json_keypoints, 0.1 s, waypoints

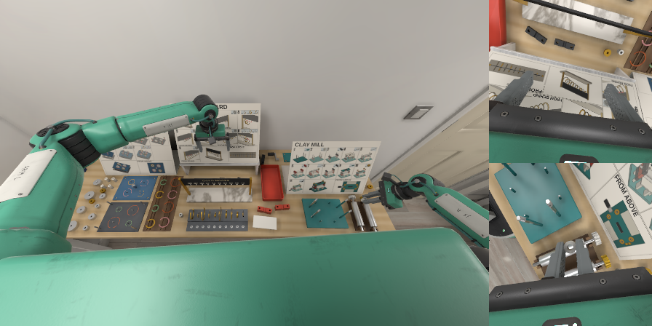R 387 -580 133, 17 38 -91, 92 -38 1, 17. L 606 96 283, 0 0 -100, 0 100 0, 110. Base. Camera 128 -7 836, 58 -4 -82, -6 -100 0
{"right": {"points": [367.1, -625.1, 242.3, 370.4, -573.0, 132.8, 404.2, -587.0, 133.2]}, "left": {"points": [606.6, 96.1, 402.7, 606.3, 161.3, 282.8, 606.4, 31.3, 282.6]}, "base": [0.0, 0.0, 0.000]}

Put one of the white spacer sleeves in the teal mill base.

{"right": {"points": [387.8, -583.3, 260.9, 386.9, -533.1, 151.4, 406.7, -536.2, 151.7]}, "left": {"points": [606.0, 95.9, 403.0, 605.9, 161.0, 283.1, 605.9, 31.0, 282.9]}}
